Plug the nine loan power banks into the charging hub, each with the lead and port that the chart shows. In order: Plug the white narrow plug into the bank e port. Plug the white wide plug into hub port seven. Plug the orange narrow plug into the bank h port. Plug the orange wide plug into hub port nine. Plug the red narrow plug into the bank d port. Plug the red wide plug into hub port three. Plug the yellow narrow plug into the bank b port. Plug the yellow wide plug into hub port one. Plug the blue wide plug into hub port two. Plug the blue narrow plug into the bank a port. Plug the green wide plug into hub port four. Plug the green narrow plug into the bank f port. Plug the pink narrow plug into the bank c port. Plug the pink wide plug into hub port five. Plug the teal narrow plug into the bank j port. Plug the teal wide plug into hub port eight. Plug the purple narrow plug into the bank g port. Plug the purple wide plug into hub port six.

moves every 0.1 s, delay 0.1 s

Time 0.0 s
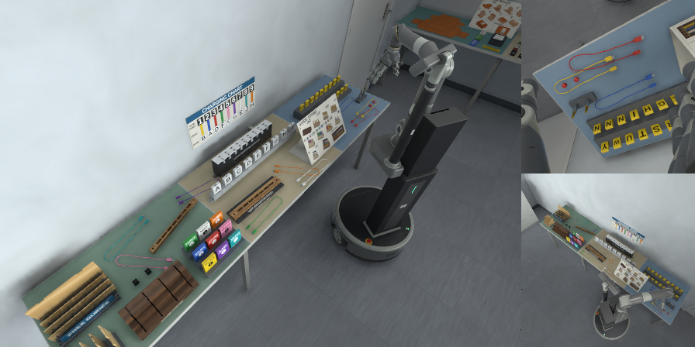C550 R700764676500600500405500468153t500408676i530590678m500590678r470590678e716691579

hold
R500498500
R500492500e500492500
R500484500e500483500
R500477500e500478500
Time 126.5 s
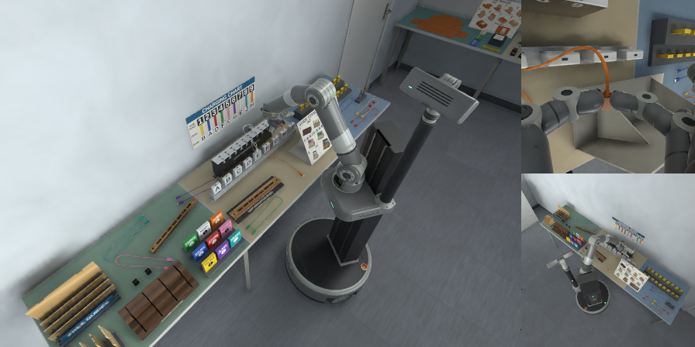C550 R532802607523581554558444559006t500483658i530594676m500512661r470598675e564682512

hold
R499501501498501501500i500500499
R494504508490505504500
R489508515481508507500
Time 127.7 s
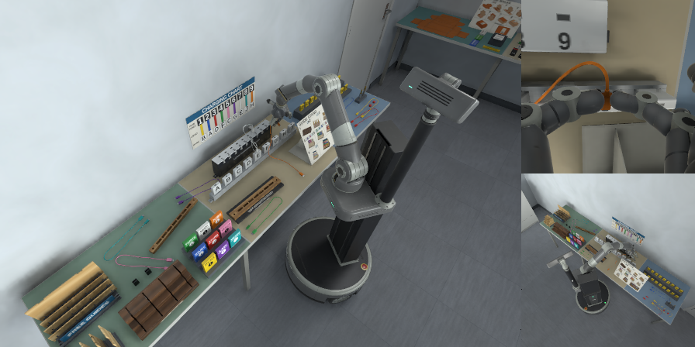C550 R531820632491596526568487572005t500484658i530594676m500512661r470595676e578695545

R504514506501500503500
Rt500508495m500486492r500499500
R502499500m500488493
Rt500505497i500499501m500492495
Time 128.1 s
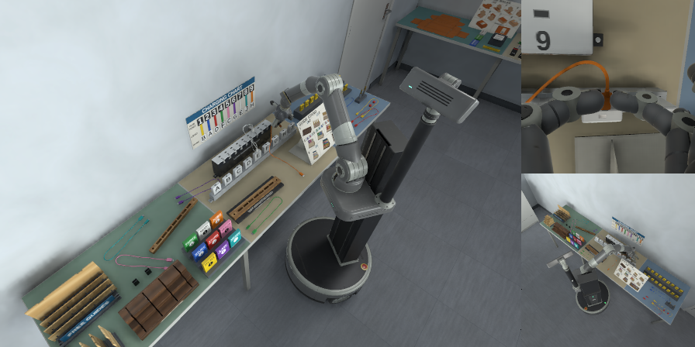C550 R533825635487595528568488572005t500484658i530594676m500512661r470594676e582697549

hold
hold
hold
R500500499
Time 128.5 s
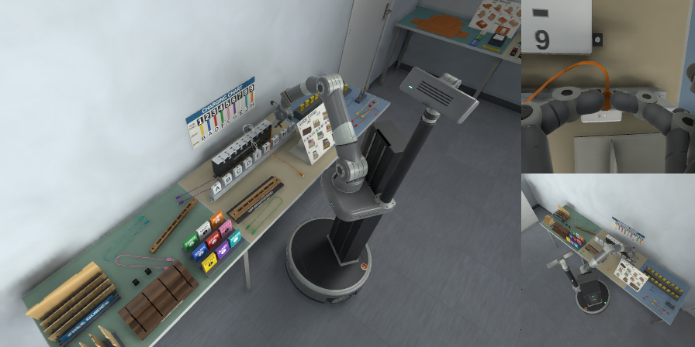C550 R533825635487595528568488572006t500484658i530594677m500512661r470594676e582697549

R499501499499498501500
R499503499498497502500i500501499
R500509499499498502500
R500514500
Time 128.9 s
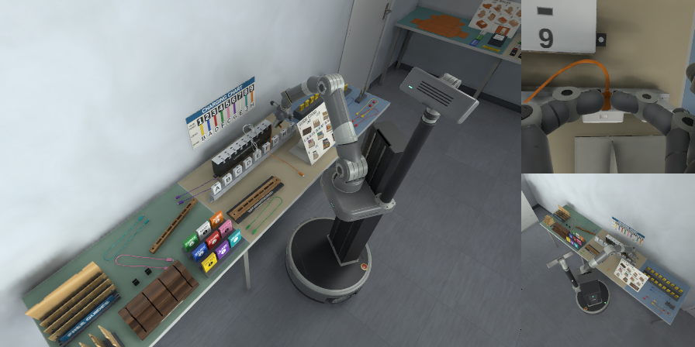C550 R533826635484595526566491574006t500484658i530594677m500512661r470594676e583698550

R499513499
R500508500
R504504499
R506503498m500491495
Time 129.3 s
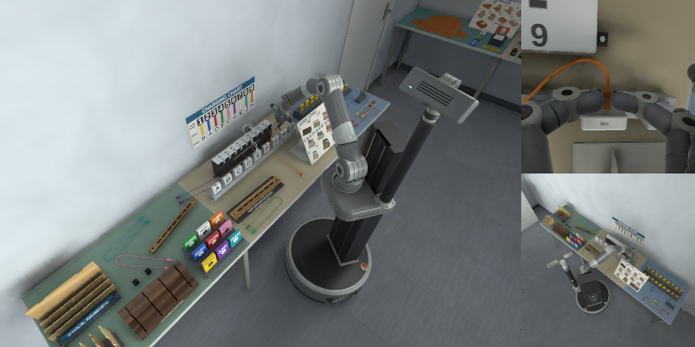C550 R533830634484595526566491575006t500484658i530594676m500512661r470594676e583700552

R505502498t500506497m500490494
R504501498t500507496m500488493
R504500498t500508496m500487492
R504499498t500509495m500485491
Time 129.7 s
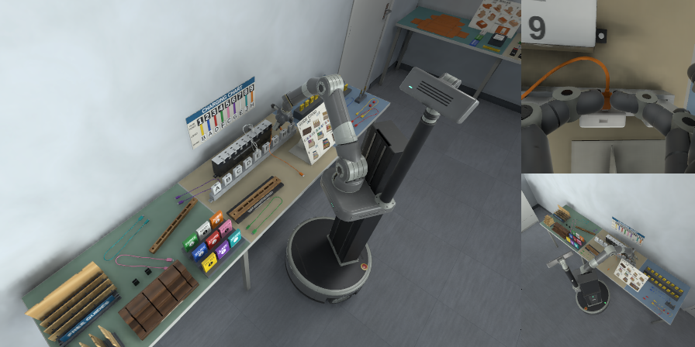C550 R534830634484595527566490575005t500484658i530594676m500512661r470595676e583699552

R503498498m500484490
R502497498t500510494
R500494500t500508495m500486491
R499491501t500505497i500499501m500490494
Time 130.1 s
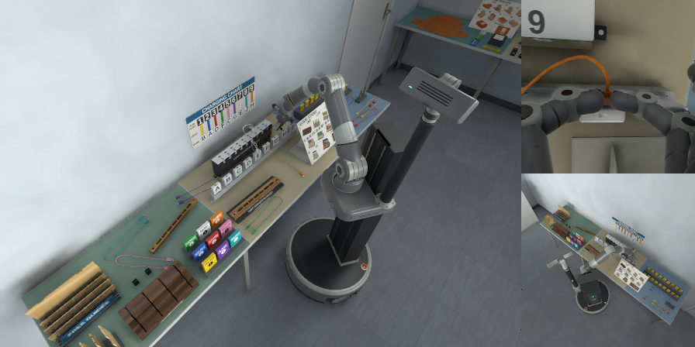C550 R535829633484595526566491575005t500484658i530594676m500512661r470594676e584698551

R500488500m500492495
R501487499
R501491499
Ri500500499
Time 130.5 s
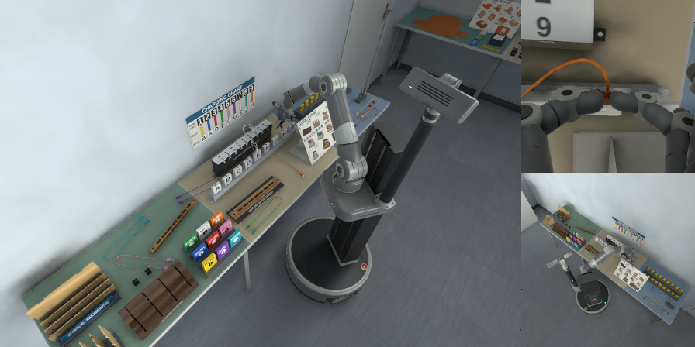C550 R535824633484595526566491574005t500484658i530594677m500512661r470594676e585696550

R500500500499500500500
hold
hold
R503502496499501502500
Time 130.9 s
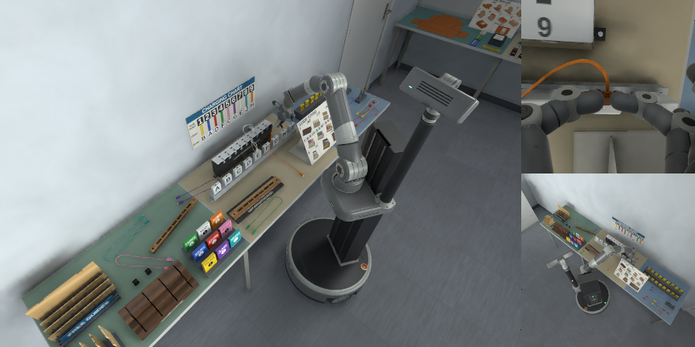C550 R536824633484595525566491575005t500484658i530593676m500512661r470594676e586696549

R506505493497503503500
R506505495
R502505498
R499504499
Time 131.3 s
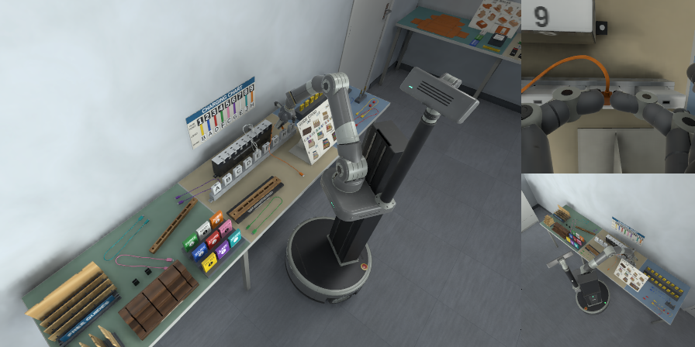C550 R537826631482596523568495573005t500484658i530594676m500512661r470594676e588696550

R499503500
R500502500
R500502500
hold
